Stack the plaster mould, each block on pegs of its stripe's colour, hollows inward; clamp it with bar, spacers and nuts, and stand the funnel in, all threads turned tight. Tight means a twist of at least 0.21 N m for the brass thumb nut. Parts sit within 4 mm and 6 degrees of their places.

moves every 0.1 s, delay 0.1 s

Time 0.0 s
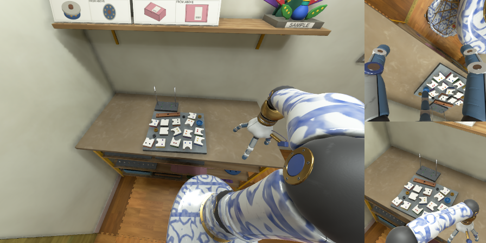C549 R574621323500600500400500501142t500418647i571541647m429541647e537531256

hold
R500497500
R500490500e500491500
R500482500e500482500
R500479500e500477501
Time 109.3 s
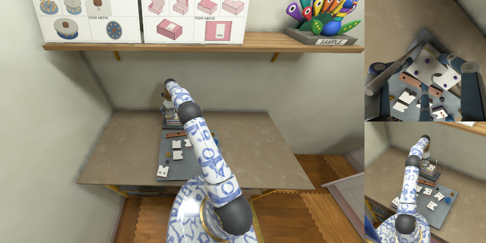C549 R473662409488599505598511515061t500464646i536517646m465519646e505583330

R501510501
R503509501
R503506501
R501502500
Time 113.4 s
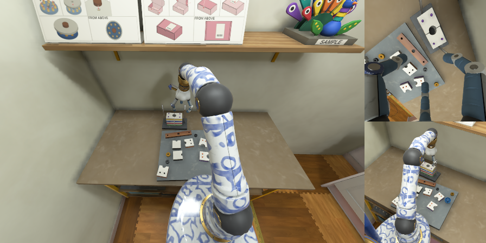C549 R498632392490599506584505553080t500452646i542524647m459524646e519553313

R538517468501472495500
R536525470501471496500
R532531472500471496500
R529538475500471495500
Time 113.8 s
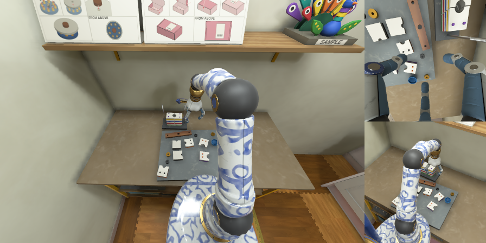C549 R516643378494600505551499586080t500452646i542524647m459524646e529543302

R528542476500472495500
R527543477500472496500
R528543477500472496500
R526541478500473496500
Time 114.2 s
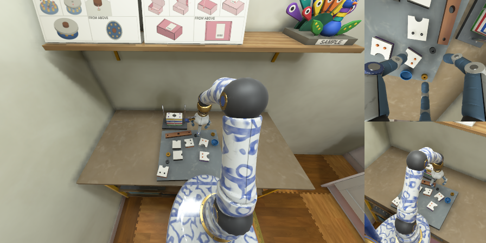C549 R526659369498600504516496599080t500452646i542524647m459524646e532544303

R524538479500475497500
R518529484500481498500
R512519489500487498500
R506509495
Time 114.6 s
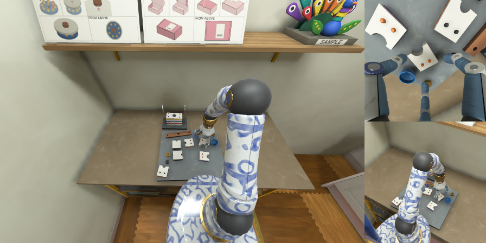C549 R535673361500600504484496599080t500452646i542524647m459524646e537546308

R502503498
R500500500500500500500
hold
R500501500
R499506500
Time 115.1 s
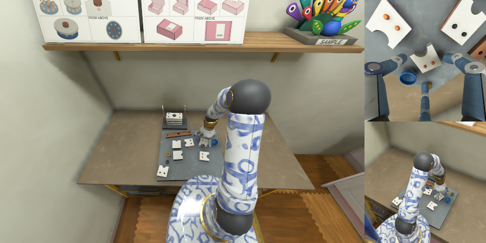C549 R536675360501600504480496598080t500452646i542524647m459524646e538547309

R498512501
R498516501
R500517500500499500500
R500515500
